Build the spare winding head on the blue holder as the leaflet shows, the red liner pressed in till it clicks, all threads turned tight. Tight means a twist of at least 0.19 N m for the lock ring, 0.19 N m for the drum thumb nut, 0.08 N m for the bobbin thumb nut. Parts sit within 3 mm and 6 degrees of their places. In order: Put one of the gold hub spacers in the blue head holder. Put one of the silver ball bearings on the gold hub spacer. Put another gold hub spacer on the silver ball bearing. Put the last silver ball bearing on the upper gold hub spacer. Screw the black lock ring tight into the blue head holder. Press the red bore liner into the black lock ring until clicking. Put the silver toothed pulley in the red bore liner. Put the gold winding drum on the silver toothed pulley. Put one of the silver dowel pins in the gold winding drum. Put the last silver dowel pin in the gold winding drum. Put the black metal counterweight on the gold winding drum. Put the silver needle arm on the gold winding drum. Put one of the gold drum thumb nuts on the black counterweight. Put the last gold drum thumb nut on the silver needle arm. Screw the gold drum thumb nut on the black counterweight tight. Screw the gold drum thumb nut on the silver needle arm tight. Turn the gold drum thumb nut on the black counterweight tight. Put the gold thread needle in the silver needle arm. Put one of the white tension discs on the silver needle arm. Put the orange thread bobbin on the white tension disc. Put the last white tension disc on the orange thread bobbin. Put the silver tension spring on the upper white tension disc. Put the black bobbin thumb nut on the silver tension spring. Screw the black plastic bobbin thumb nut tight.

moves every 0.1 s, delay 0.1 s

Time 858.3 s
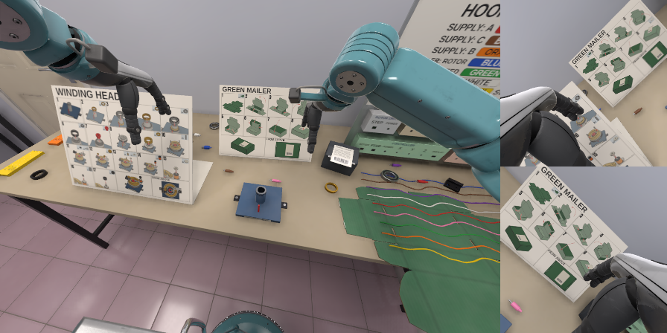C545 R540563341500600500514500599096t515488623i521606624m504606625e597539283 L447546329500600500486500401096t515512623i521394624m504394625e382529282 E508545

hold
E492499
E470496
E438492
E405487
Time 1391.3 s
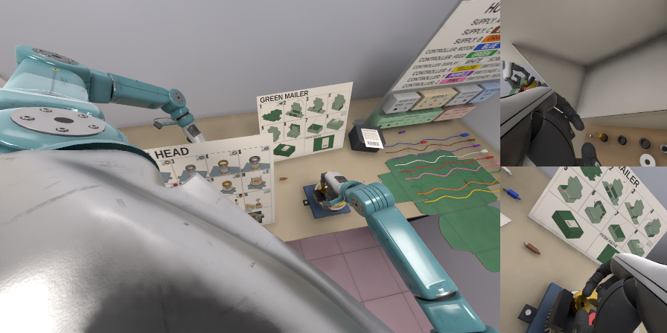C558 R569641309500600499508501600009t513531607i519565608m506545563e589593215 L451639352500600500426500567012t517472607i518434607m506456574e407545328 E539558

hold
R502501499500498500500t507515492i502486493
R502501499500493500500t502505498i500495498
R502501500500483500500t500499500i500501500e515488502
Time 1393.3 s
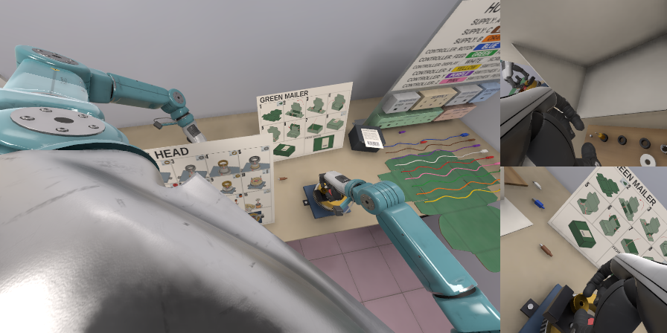C558 R569641309500600500490500600009t514530606i518565607m506544569e593589216 L451639352500600500426500567012t517472607i518434607m506456574e406545327 E539558

R500501499500516499500t504510496i501491496m500500499
R501501499500510499500
Rt505511495i502490496m500500498
hold
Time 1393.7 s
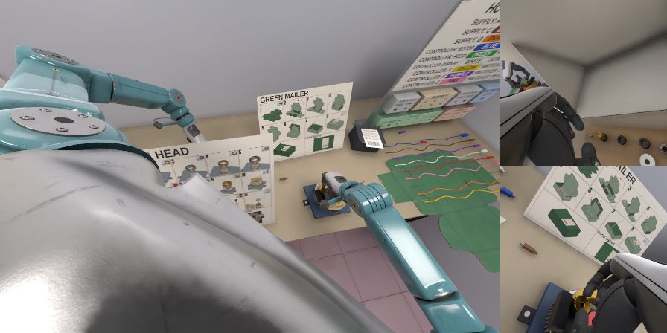C558 R569640309500600500510500600009t513530607i518565607m507544568e589592215 L451639352500600500426500567012t517472607i518434607m506456574e407545327 E539558

Rt505512494i502489495
hold
R501501500500498500500t502507497i500494497
R501501500500495500500t499500500i499500500
R501501500500488500500t500499500i500501500
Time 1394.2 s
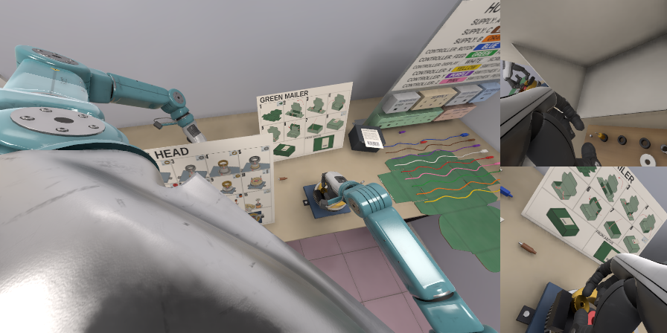C558 R569641309500600500508500600009t514530607i518565607m507544567e590592215 L451639352500600500426500567012t517472607i518434607m506456574e407545328 E539558

R501501500499478500500t499498500i500502500
R501501500499471500500t499497501i500503500
R501500501500469500500t499496500i500503500
R500499501501474501500t504505500i499500500m500500507
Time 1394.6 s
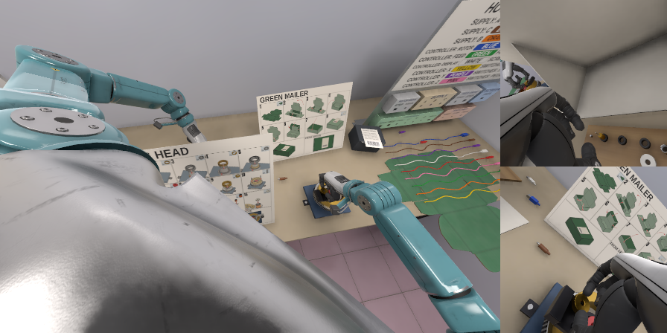C558 R569641309501600499475501597012t514528607i518567607m507544567e596585218 L451639352500600500426500567012t517472607i518434607m506456574e406545328 E539558

R500499501501483501500t504505499i499500500
R500500500500491500500t504504499i499500500
R500500500500496500500t502498499i500499500
R499500500500498500500t501501499i501497499m499500500
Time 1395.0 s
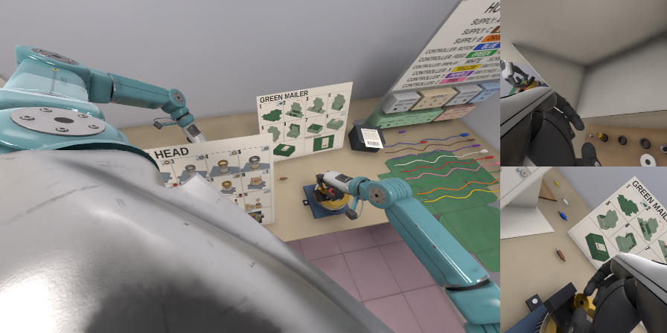C558 R569641309501600500454500589010t517531606i517568607m507543574e598583220 L451639352500600500426500567012t517472607i518434607m506456574e406545328 E539558

Rm500500498
R500500500499503500500t500503499i500496499
R500500500500510500500t500503499i500496499m500500497
R500500500500517500500t500504499
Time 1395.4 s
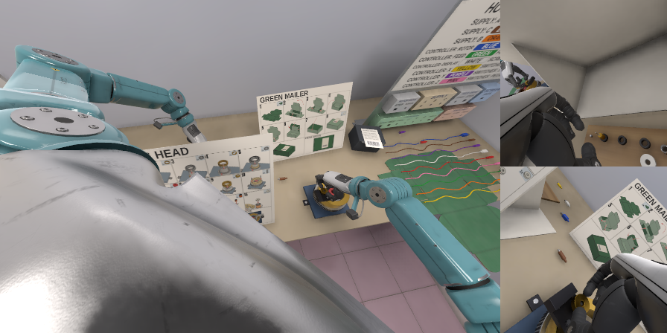C558 R569641309501600500456501590009t518530606i518565607m506543572e598583219 L451639352500600500426500567012t517472607i518434607m506456574e406545328 E539558

R500500500500521500500t501505498i501495499m500500498
R500500500500524500500t502506497i501494498
R500501499500525500500t502507497m500500499e489512494
R499501499500523500500t503508497i501494498m500500499
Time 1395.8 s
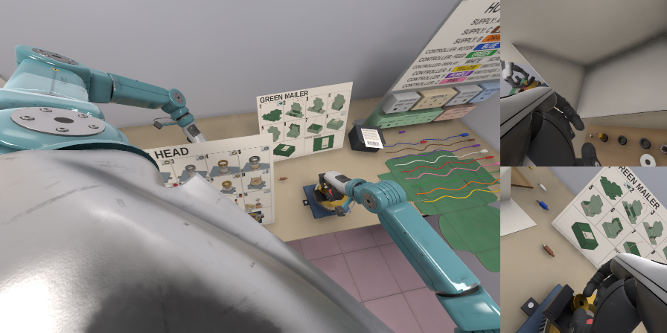C558 R569641309500600500486500599009t516530606i518565607m506544570e594588216 L451639352500600500426500567012t517472607i518434607m506456574e406545328 E539558

R499501499500519500500t503509496i501493497
R499501499500513500500
R499501500t503510496i501492497m500500499
hold
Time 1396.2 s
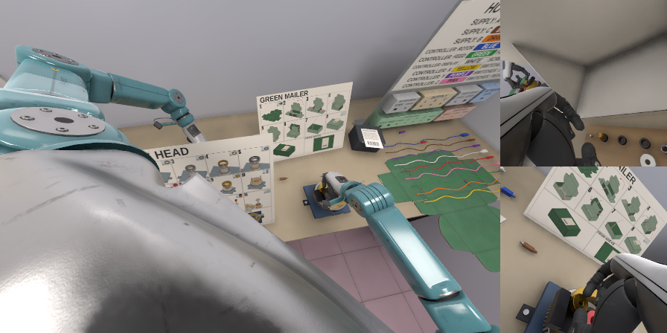C558 R570641309500600500510500600009t516530606i518565607m506543569e591591215 L451639352500600500426500567012t517472607i518434607m506456574e406545328 E539558

Rt504511495i501491496m500500498
hold
Rt503509496i501492497
R499500500500497500500t501503499i500497499m500500501
R499500500500492500500t500499500i500501500
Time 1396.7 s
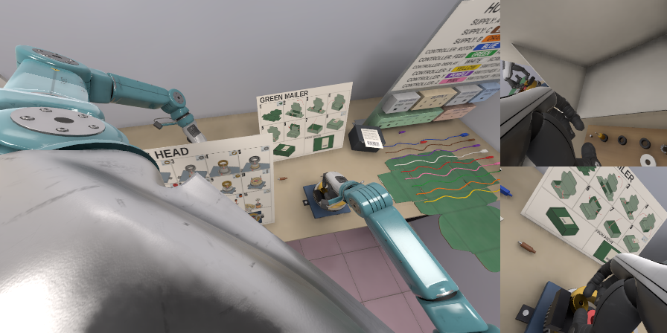C558 R570641309500600500508500600009t515530606i518565607m506544567e591591216 L451639352500600500426500567012t517472607i518434607m506456574e406545328 E539558

R499500500500483500500t500498500
R499500500500474500500t500497501i500503500
R501500501500470500500t500497500i500503500
R501500501500470500500t502503500i500500501m500500506
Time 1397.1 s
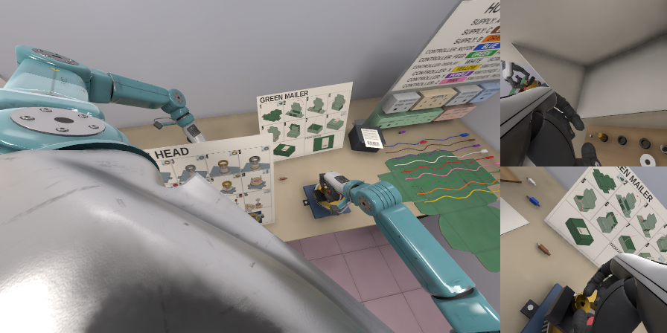C558 R569641309501600500475501597012t515528607i518567607m506544568e596585217 L451639352500600500426500567012t517472607i518434607m506456574e406545328 E539558

R501499501500478500500t502505499i499500500
R501499501500487501500
R500500500500494501500t501501500i500499500
Rt501502498i501495498m500500499
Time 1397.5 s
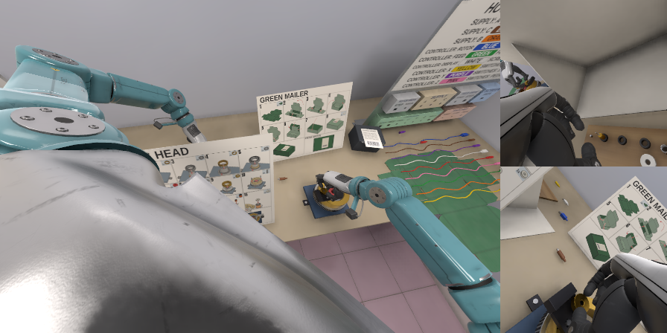C558 R569641309500600500454500589009t517531607i517567608m506543574e599582220 L451639352500600500426500567012t517472607i518434607m506456574e406545328 E539558

R499500500500499500500t501509495i502488495m500500497
R499500500500501500500t502516491i503483491
R500500500500506500500t502518491i503483491m500500497
R500500500500513500500t502519490i503482490m500500497
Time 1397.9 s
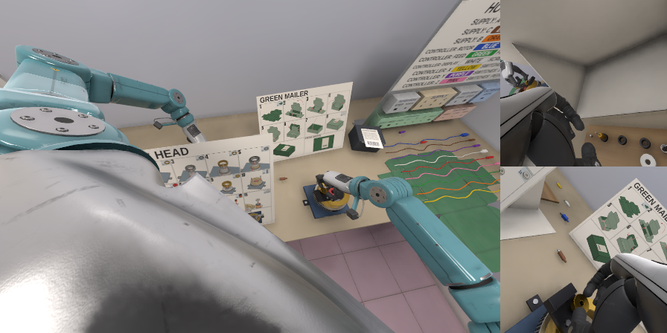C558 R569641309500600500456500590009t517531606i517565607m506543571e599582219 L451639352500600500426500567012t517472607i518434607m506456574e406545328 E539558

R500500500500519500500m500500497
R500500500500523500500t504519490m500500497
R501500500500525500500m500500497
R501500500500525500500
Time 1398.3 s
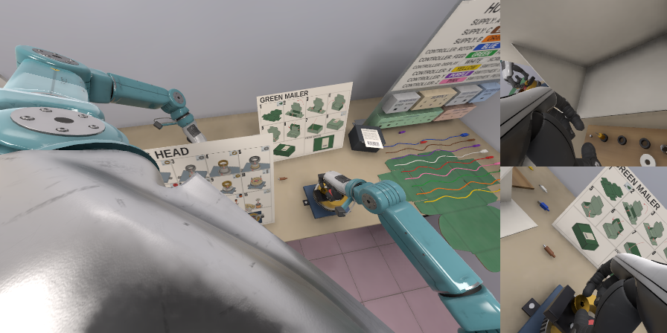C558 R569641309500600500485500599008t514531607i518565607m506544567e595587217 L451639352500600500426500567012t517472607i518434607m506456574e406545328 E539558

R500501499500521500500m500500497
R500501499500517500500
R500501500500510500500t508520489m500501498
hold
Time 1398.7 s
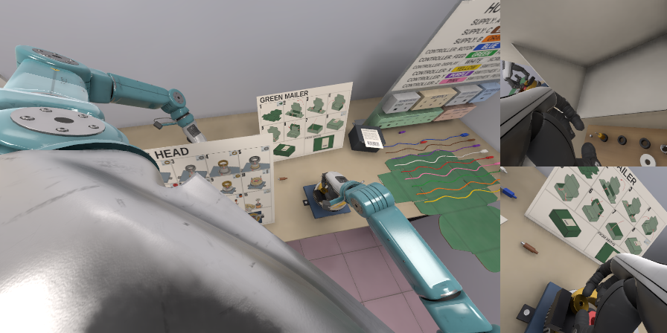C558 R569641309500600500509500600008t512531607i519565607m506544564e591591216 L451639352500600500426500567012t517472607i518434607m506456574e407545328 E539558

hold
Rt507515492i502487493m500501499
Rt502505498i500495498m500500499
Rt500499500i500501500m500499500
Rt499498500m500499501
Rt500497500i500503500
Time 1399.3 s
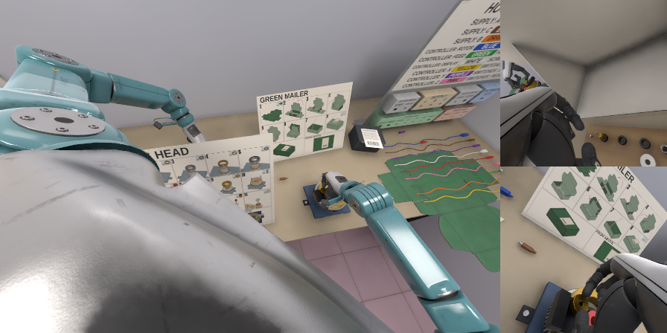C558 R569641309500600500509500600009t512530607i519565607m506544563e591591216 L451639352500600500426500567012t517472607i518434607m506456574e406545328 E539558

Ri500503500
Rt500496500i499503500m500500501
Rt502497500m500499505
Rt504498500m500500506
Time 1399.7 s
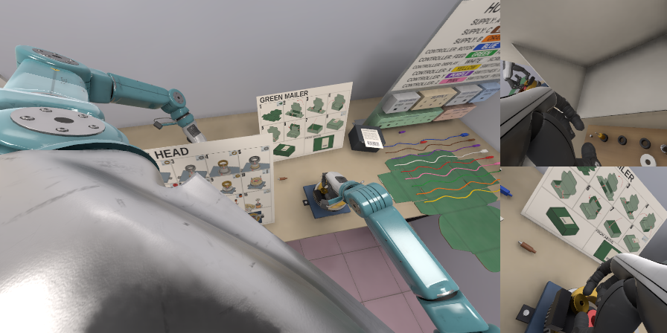C558 R569641309500600500510500600014t512527607i518568607m506544564e591591216 L451639352500600500426500567012t517472607i518434607m506456574e406545328 E539558

Rt504499500i499501500m500500506
Rm500500506
R500499500m500500504
R500497499m500500503
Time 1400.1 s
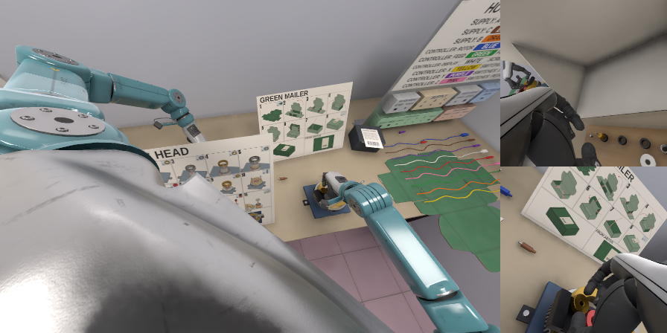C558 R569641309500600500510500600016t516525607i517569607m506543572e591591216 L451639352500600500426500567012t517472607i518434607m506456574e406545328 E539558

R500493499
R502489497
R506484491500502500500
R511481483500503500500e514493486
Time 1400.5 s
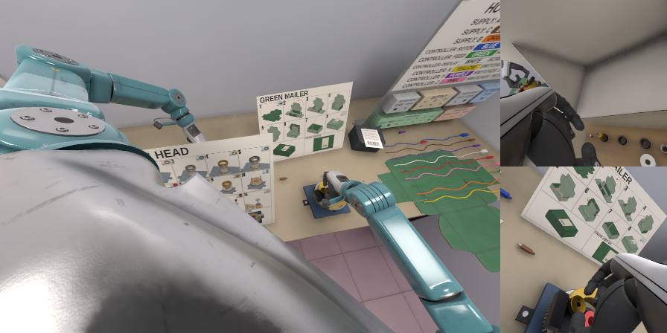C558 R570637308500600500510500599016t516525607i517569607m506543574e593590214 L451639352500600500426500567012t517472607i518434607m506456574e406545328 E539558

R517481472500504500500e518492476
R522483464500506500500e520491467
R525485459499507500500e519491460
R527485457499507500500
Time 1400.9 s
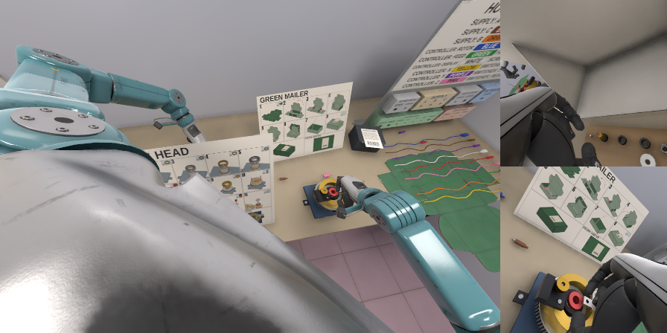C558 R577630295500600500517500598016t516525607i517569607m506543574e600586201 L451639352500600500426500567012t517472607i518434607m506456574e406545328 E539558

R528488455499507500500
R529490455500507500500
R529492455500507500500
R528494455500507500500
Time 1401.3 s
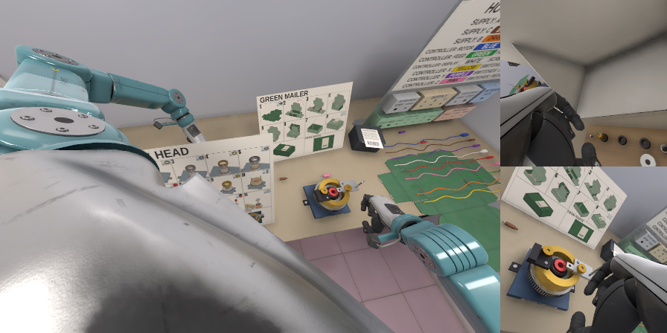C558 R589624276500600500527500596016t516525607i517569607m506543574e606579181 L451639352500600500426500567012t517472607i518434607m506456574e406545328 E539558

R528497454499507500500
R529499454499507500500
R529502454500508500500
R528503455500508500500
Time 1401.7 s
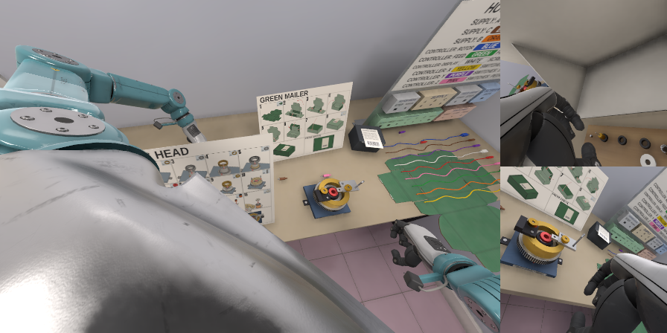C558 R601623257500600500537500593016t516525607i517569607m506543574e608563161 L451639352500600500426500567012t517472607i518434607m506456574e406545328 E539558

R525504460499506500500
R521504466499505500500
R516503475500504500500
R510502483500503500500
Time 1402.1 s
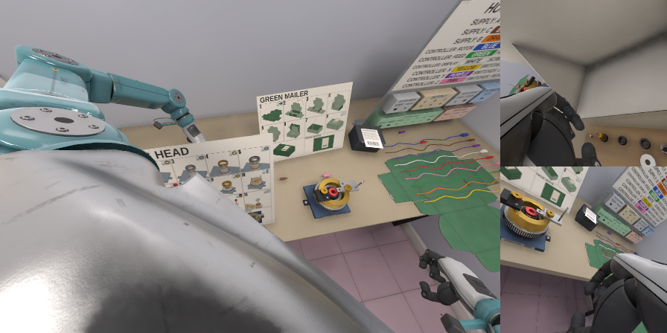C558 R611625241500600500546500589016t516525607i517569607m506543574e609547152 L451639352500600500426500567012t517472607i518434607m506456574e406545328 E539558

R505502492
hold
hold
hold
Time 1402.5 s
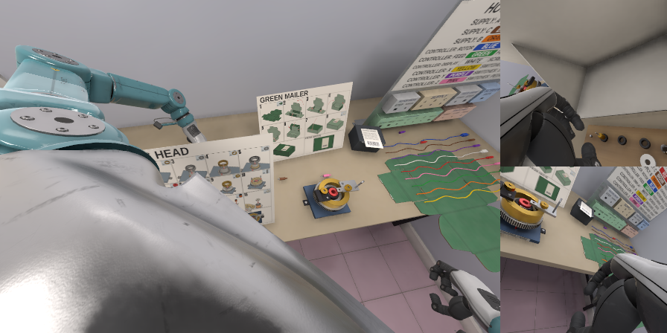C558 R612625238500600500547500588016t516525607i517569607m506543574e609545151 L451639352500600500426500567012t517472607i518434607m506456574e406545328 E539558

B500500499
B496502489
B491505472
R499499499 B487508458
B487508455
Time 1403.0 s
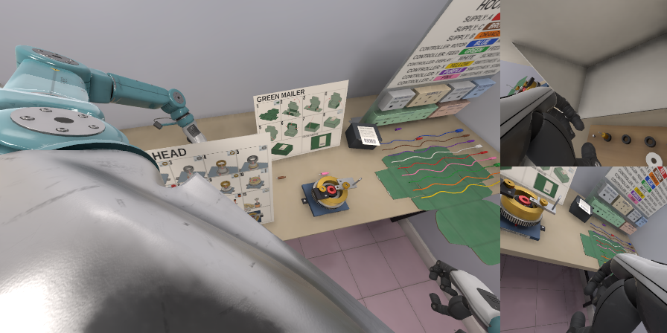C558 R612625238500600500547500588016t516525607i517569607m506543574e606545148 L451639352500600500426500567012t517472607i518434607m506456574e407545329 E539558

B490506466
B495503484
hold
hold
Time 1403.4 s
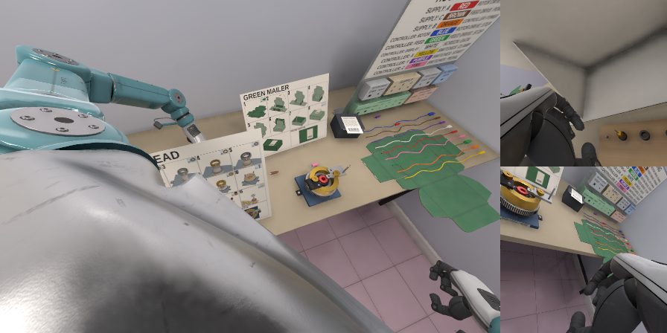C558 R612625238500600500547500588016t516525607i517569607m506543574e609545151 L451639352500600500426500567012t517472607i518434607m506456574e406545328 E539558

hold
hold
hold
L500502499500499500500
